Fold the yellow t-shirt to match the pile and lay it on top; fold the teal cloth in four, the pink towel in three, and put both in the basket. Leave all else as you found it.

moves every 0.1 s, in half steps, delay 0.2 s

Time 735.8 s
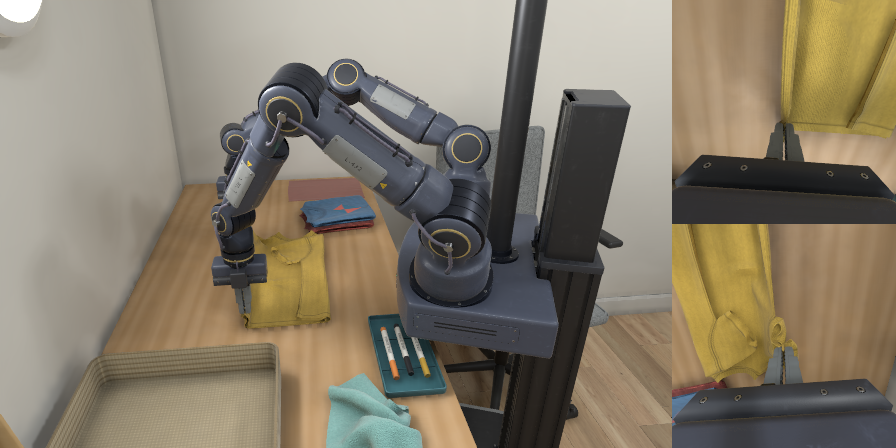C526 R438646550500600500400500492004e509557569 L449665477500600500600500508003e485543448

R535490507 L519494501
R535492507 L519496501
R537496506 L519496501
R537500506 L517498501
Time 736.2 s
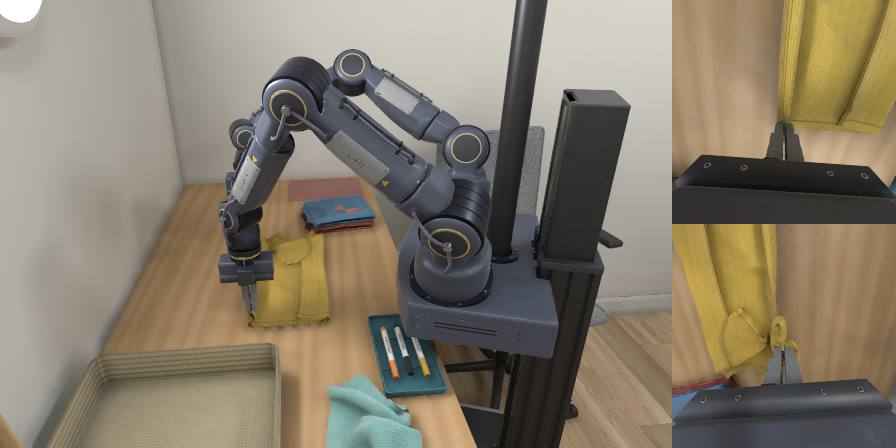C526 R445645551500600500400500492004e514552572 L453664477500600500600500508003e487540448

R539502506 L517500501
R541506505 L517502501
R545512504 L517502501
R545516504 L518504499
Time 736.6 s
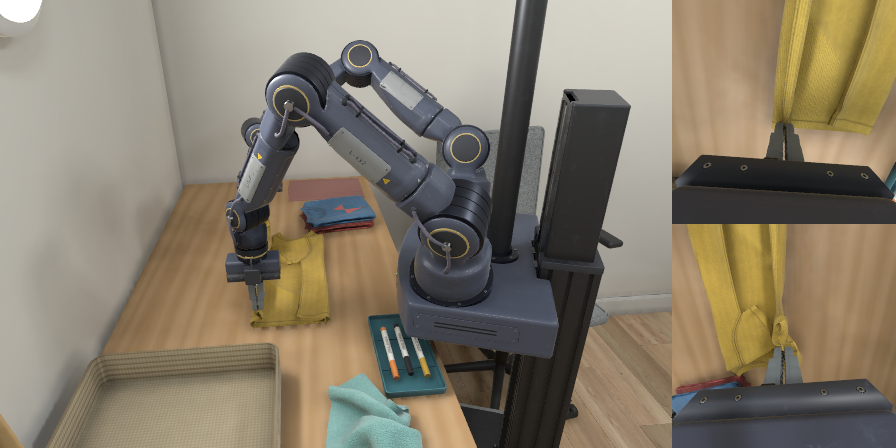C526 R451645552500600500400500492004e517548574 L456664477501600500600499508003e488540448

R545518504 L516506500
R545518504 L516506500
R541520505 L516506500
R540526503 L515508500
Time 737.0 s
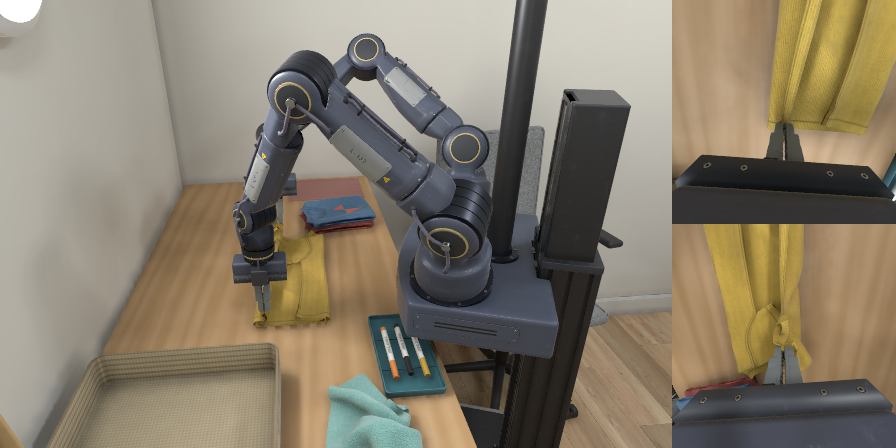C526 R462649553500600500400500492004e522544577 L459665478500600500600500508003e488539450

R542534503 L515510502
R544544502 L515512502
R542548501 L515512500
R538548502 L512512499
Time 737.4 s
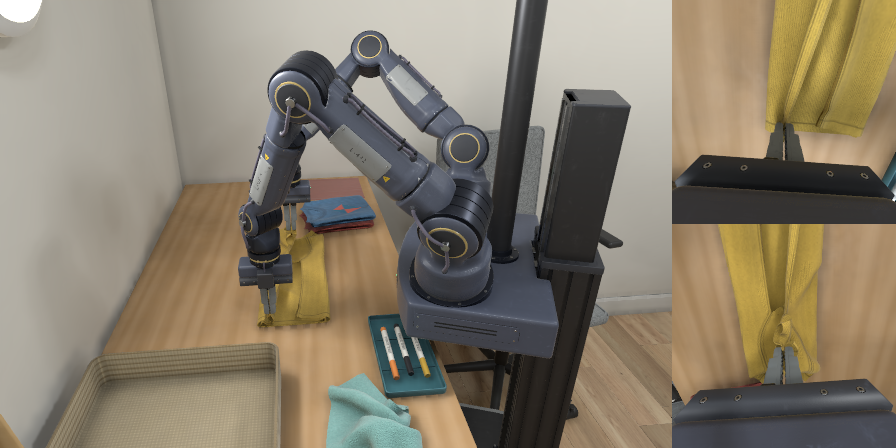C526 R470656554500600500400500492004e523544578 L462667478501600500600499508003e488539452

R535546500 L512512499
R525534501 L511508501
R518522499 L508504500
R510512499 L504502499
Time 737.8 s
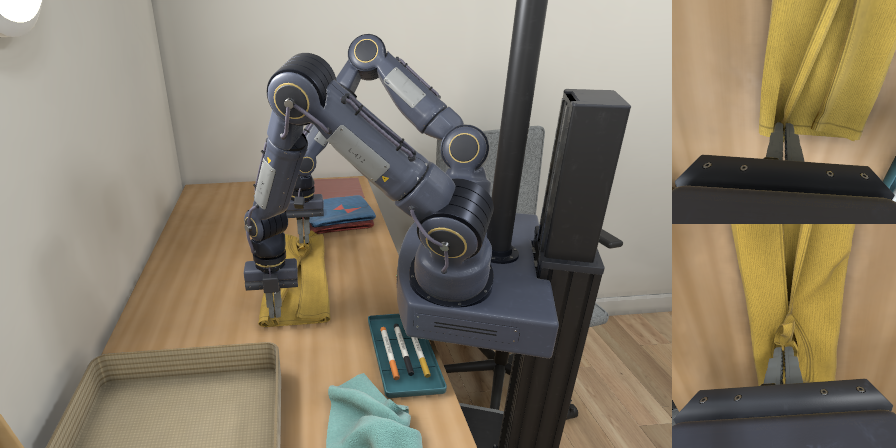C526 R477665554500600500400500492004e522546578 L464670478501600500600499508003e488540453

hold
hold
hold
hold
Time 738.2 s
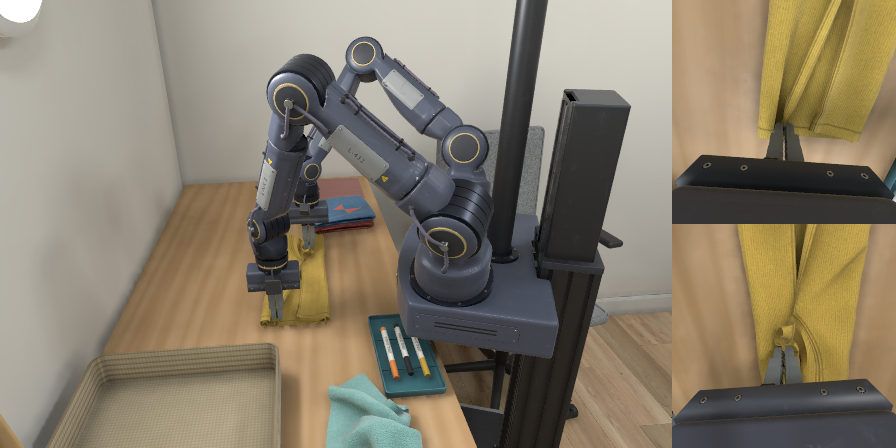C526 R479668554500600500400500492004e521547578 L465671478501600500600499508003e487541454

hold
R496490499 L498496499
R487482499 L494492500
R477472498 L489490499
R470468496 L485488498
R466470497 L482488497
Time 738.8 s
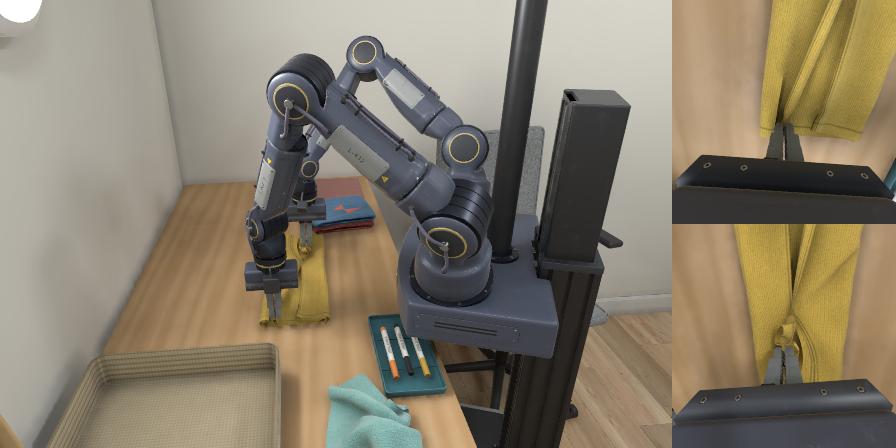C526 R477666554500600500400500492004e521547578 L464670478501600500600499508003e488541453

R465476495 L482490497
R466486497 L484496496
R465492495 L485498498
R462494496 L485500498
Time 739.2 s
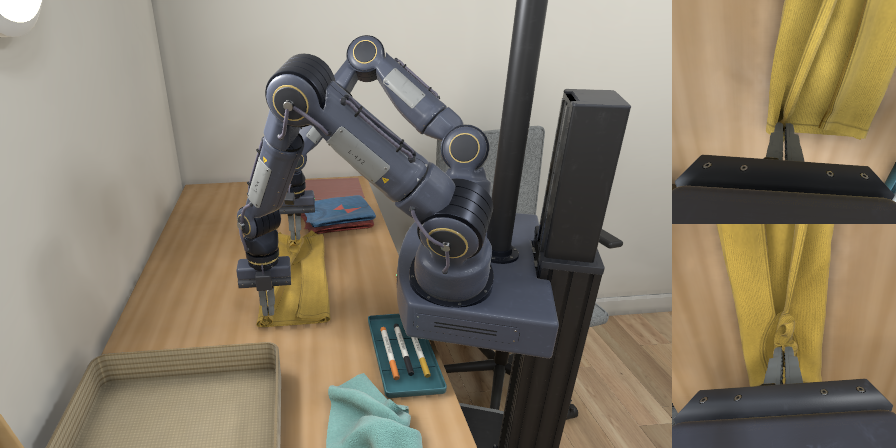C526 R469660554500600500400500492004e520547578 L460668478501600500600499508003e487541451

R462496496 L485500498
R464496498 L485498498
R468496497 L487498497
R476498496 L489498499499500502500
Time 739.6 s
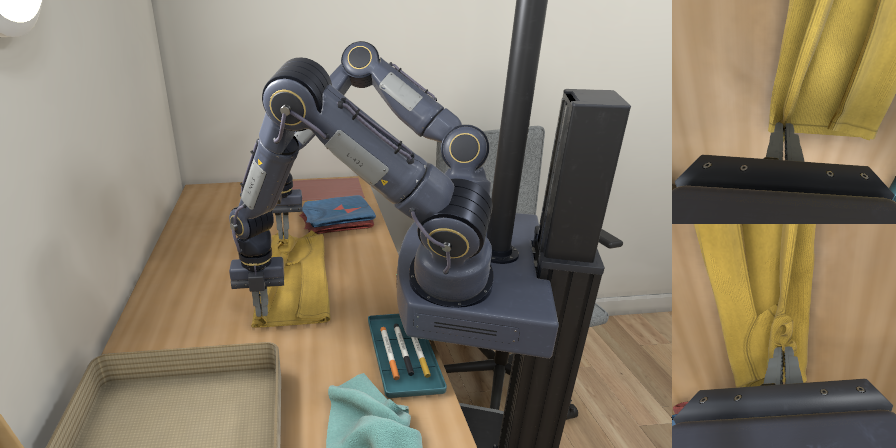C526 R461660553500600500400500492004e517550576 L457668477501600500600499508003e486542450

R485498498 L494498500
R494498500
hold
hold
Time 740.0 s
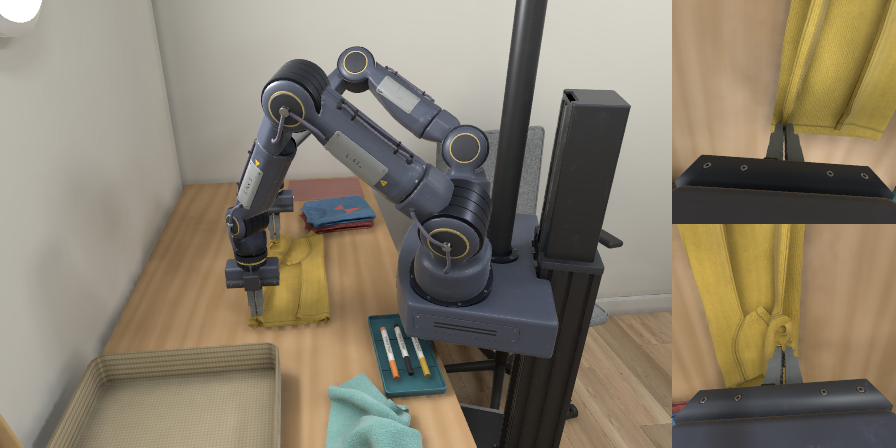C526 R456659553500600500400500492004e515553575 L454668477500600500600500508003e486542450

hold
R492498500 L500500500
R479498500 L498500499
R462496498 L493500498
R449496498 L491500498
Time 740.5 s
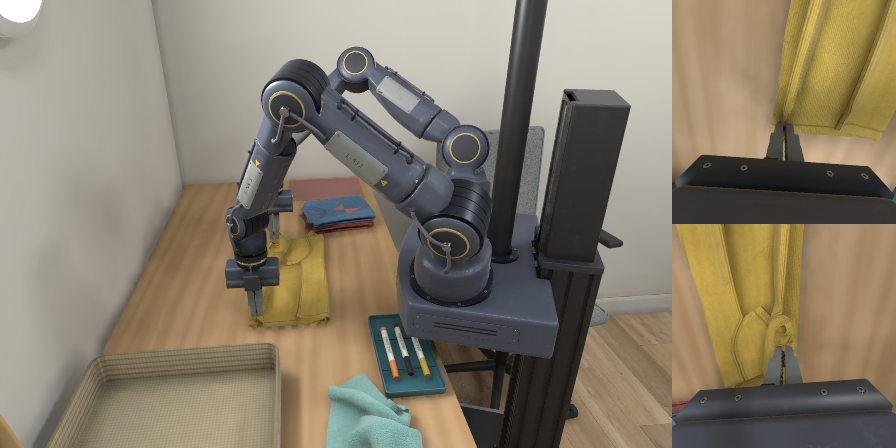C526 R455659553500600500400500492004e514554575 L454668477500600500600500508003e485543450

R437496497 L489500499
R432496496 L489500497
R435496498 L489500497
R439496498 L489500499
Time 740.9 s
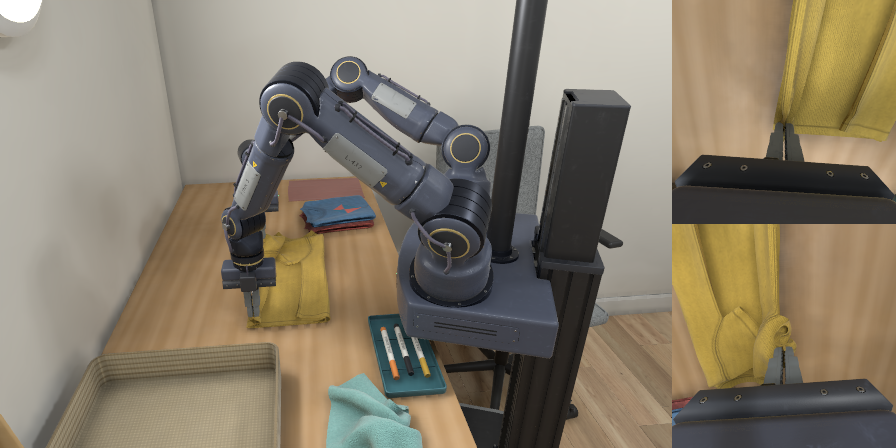C526 R443659552500600499400500492004e507562571 L452668477500600500600500508003e485544449

R449496498 L494498500
R462498498 L498498499
R475502499
R485504500
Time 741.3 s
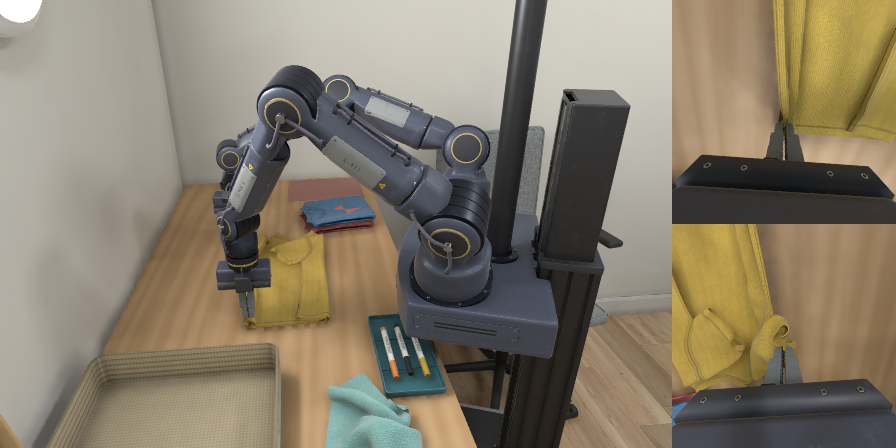C526 R431658552500600499400500492004e502571565 L450668477500600500600500508003e484544449

R492504500
R496504501
R504502501
R513498503 L506498500
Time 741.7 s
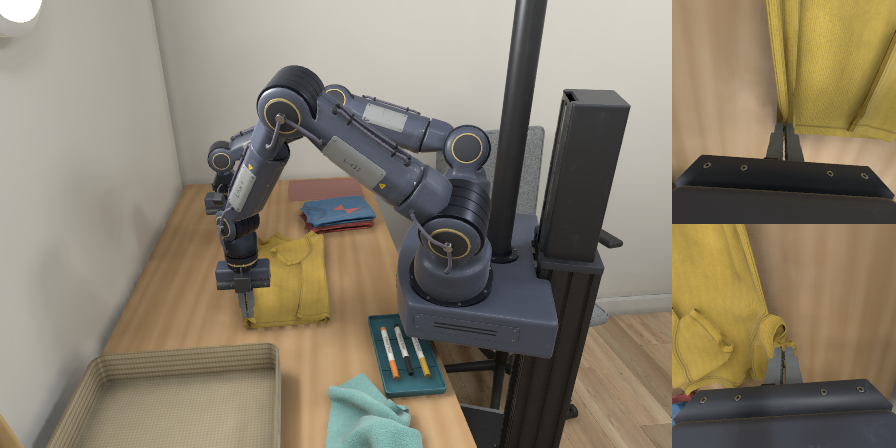C526 R427659552500600500400500492004e501574563 L449668477500600500600500508003e484544449

R526492503 L511498501
R536490502 L513498501
R542490503e520468528 L513500501
R545490504e523470529 L515500500
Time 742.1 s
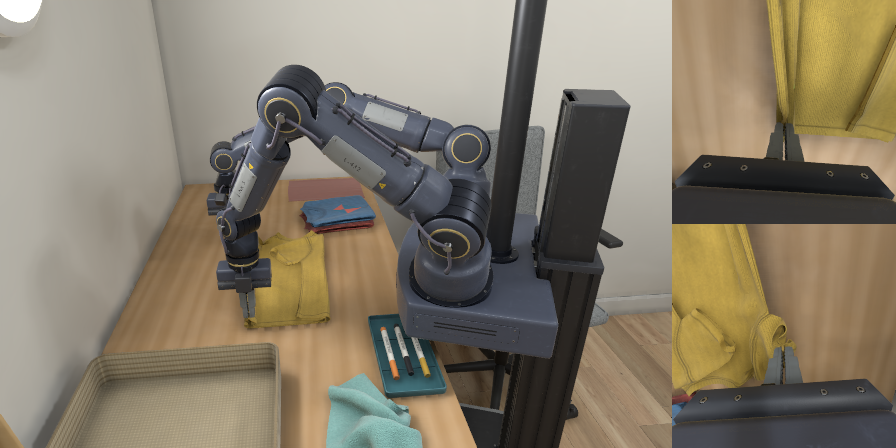C526 R431659552500600500400500492004e503569566 L451668477500600500600500508003e484544449

R545492504 L515498500
R547494504 L515498500
R542498503 L513500501
R540500503 L513500501
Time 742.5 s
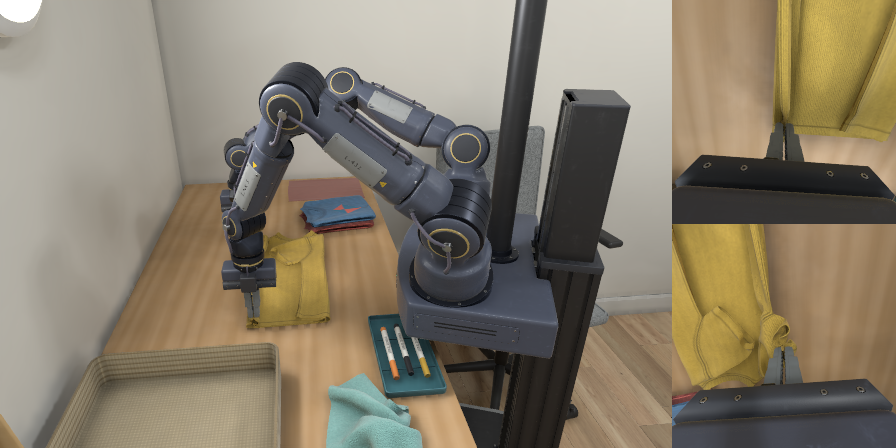C526 R439658553500600500400500492004e507563571 L453668477500600500600500508003e485543450

R540502503 L513500501
R540504501 L513500501
R538508502 L513502501
R538508502 L513502501
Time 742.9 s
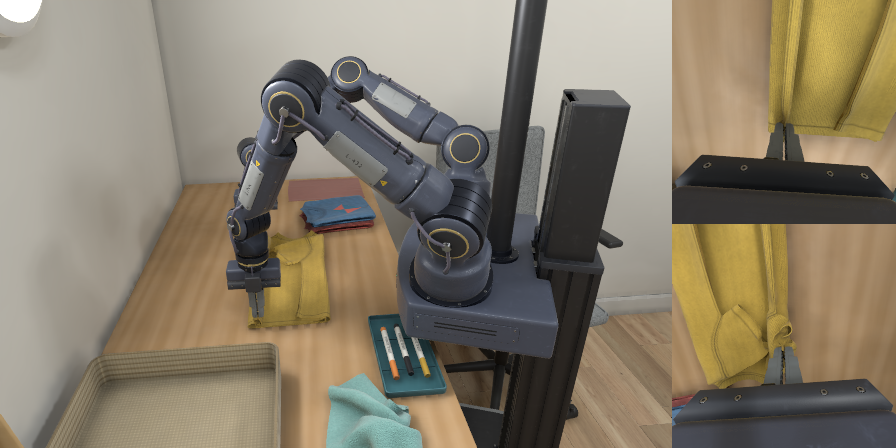C526 R447658553500600500400500492004e511558574 L455668477500600500600500508003e486542450

R540510501 L513502501
R540510501 L513502501
R544516502 L513502501
R544520502 L513502501
